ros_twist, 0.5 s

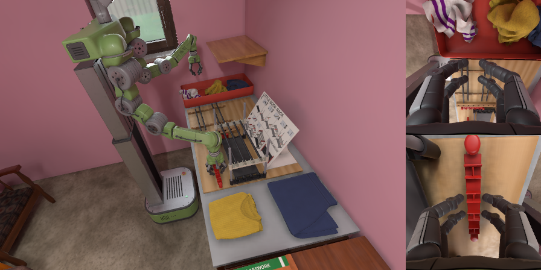R 407 -366 41, 0 0 -100, -100 -1 0, 33, tips 19 -24 146, 18 24 146, -18 24 146, -18 -24 146. L 446 462 293, 0 0 -100, 100 0 0, 18, tips 18 17 147, 18 -17 146, -18 -17 146, -18 17 146. Base. Camera 323 -1078 952, 4 75 -66, 98 -17 -13

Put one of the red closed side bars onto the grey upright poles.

right_twist: {linear: {x: 0.000, y: -0.001, z: -0.017}, angular: {x: 0.00, y: 0.00, z: 0.00}}
right_gripper: {position: 0.032}
right_thumb: {thumb_x: 0.000, thumb_y: 0.002, thumb_z: 0.000}
right_index: {index_x: 0.000, index_y: -0.002, index_z: 0.000}
right_middle: {middle_x: 0.000, middle_y: 0.000, middle_z: 0.000}
right_ring: {ring_x: 0.000, ring_y: 0.000, ring_z: 0.000}
left_twist: {linear: {x: 0.000, y: 0.000, z: 0.000}, angular: {x: 0.00, y: 0.00, z: 0.00}}
left_gripper: {position: 0.018}
left_thumb: {thumb_x: 0.000, thumb_y: 0.000, thumb_z: 0.000}
left_index: {index_x: 0.000, index_y: 0.000, index_z: 0.000}
left_middle: {middle_x: 0.000, middle_y: 0.000, middle_z: 0.000}
left_ring: {ring_x: 0.000, ring_y: 0.000, ring_z: 0.000}
cmd_vel: {linear: {x: 0.000, y: 0.000}, angular: {z: 0.000}}
